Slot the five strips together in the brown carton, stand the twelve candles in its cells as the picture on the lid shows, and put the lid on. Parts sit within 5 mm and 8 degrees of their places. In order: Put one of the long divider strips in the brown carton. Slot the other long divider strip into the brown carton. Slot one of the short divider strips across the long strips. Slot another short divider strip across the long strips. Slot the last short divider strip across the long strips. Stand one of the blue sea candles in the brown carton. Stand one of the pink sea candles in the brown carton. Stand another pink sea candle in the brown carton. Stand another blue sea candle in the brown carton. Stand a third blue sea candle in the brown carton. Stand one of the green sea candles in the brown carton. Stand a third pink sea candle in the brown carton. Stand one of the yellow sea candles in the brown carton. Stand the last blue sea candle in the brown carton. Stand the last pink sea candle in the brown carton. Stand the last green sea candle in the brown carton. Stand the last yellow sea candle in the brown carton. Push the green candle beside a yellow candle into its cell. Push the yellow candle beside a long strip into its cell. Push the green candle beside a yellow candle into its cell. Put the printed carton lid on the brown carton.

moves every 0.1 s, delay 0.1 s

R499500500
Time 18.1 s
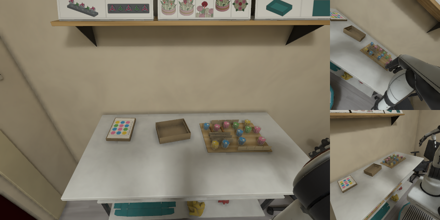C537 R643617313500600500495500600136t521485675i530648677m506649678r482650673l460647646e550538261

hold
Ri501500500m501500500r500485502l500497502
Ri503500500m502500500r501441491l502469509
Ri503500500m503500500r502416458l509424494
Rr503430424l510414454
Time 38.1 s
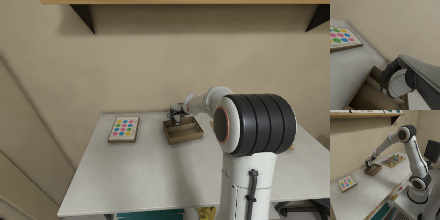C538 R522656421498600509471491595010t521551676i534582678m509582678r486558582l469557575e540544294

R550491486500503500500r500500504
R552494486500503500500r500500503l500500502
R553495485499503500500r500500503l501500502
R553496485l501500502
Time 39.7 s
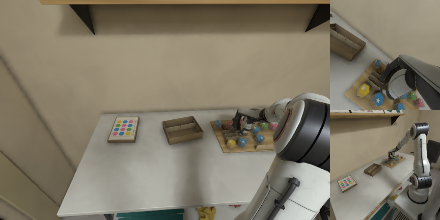C538 R613651396499600507488492599011t521550676i534583678m509583678r486557594l470556585e565546288

R551501486499503499500
R552501486500503499500
R552502485500503499500
R551504485
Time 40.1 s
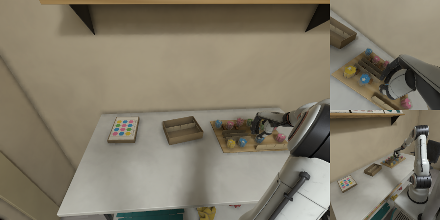C538 R636652390499600507492493599011t521550676i534583678m509583678r486557594l470556585e575551290

R547506487500502499500
R540508489500503499500
R524511493
R509513497
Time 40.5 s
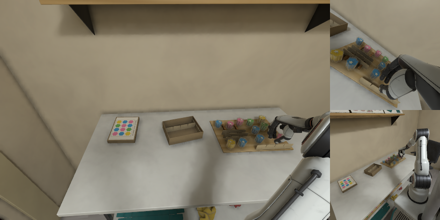C538 R656655385499600507495493600011t521550676i534583678m509583678r486557594l470556585e585557292

R500508499
hold
hold
R499499500500500500500
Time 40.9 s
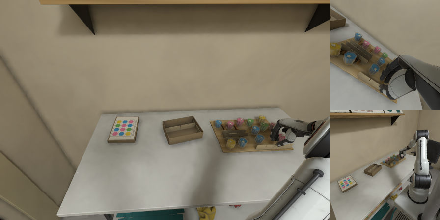C538 R657658384500600507495493600011t521550676i534583678m509583678r486557594l470556585e585557292

hold
R499499499
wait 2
R498499499
hold
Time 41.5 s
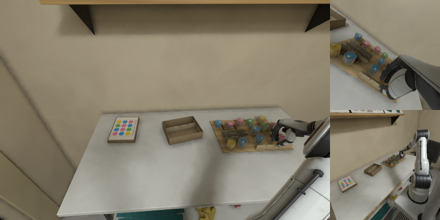C538 R657658384500600507495493600011t521550676i534583678m509583678r486557594l470556585e585557292

hold
hold
R498500501499501500500
R497502502499502500500
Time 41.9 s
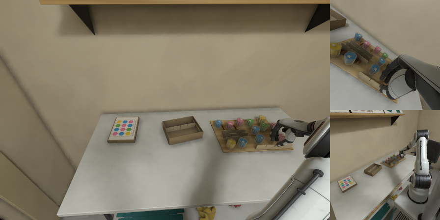C538 R656659385500600506496494600011t521550676i534583678m509583678r486557594l470556585e585557292

R497506501
R498508500
R499510499
R499511499
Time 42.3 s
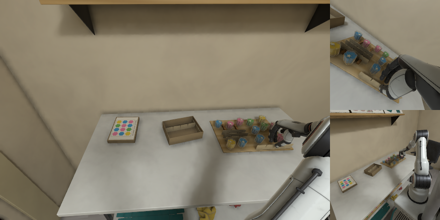C538 R656662385500600506497494600011t521550676i534583678m509583678r486557594l470556585e586558293

R499509499
R499505500
hold
hold
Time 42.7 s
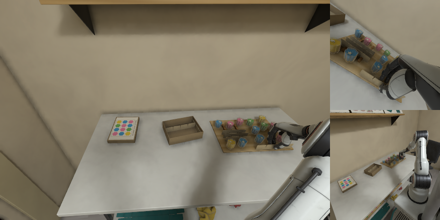C538 R656666385500600506497494600011t521550676i534583678m509583678r486557594l470556585e586559293

hold
R499500499t500504500i500496500m499495500
hold
R500500499t500504500i500495500m500495500
Rt500504500i500495500m500495500
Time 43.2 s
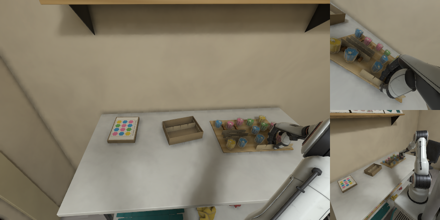C538 R656666385500600506497494600003t521554676i534579678m509578678r486557594l470556585e587559294

Ri500495500m500495500
R499497499t500501500i500496500
R499488499t500503499i499500500m500499499r500500499l501500499
R499477500t501507498i499499499m500498498r500500496l501500497
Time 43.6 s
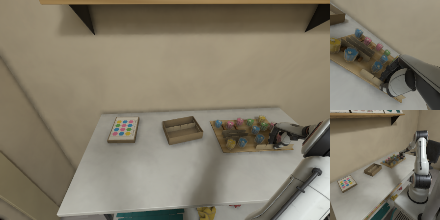C538 R656664385500600506497494600000t521554677i534575678m509575678r486557594l470556584e586559293

R498468500t501510496i499497498m500497497l501501496
R495466500t501509497i499496498r500500496l501501496
R483472503t501509497i499495498m500495498r500500496l501501496
R468480506r500500496
